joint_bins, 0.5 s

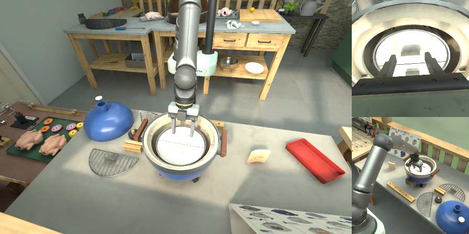R joints -18 48 -9 84 5 34 9, 684 130 153, 26 0 -97, -1 100 0, 64. Torso joints 582. Base. Camera 1109 231 644, -70 -21 -68, -25 97 -4

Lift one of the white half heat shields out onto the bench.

128 130 128 128 128 126 128 147 128 128 128 128
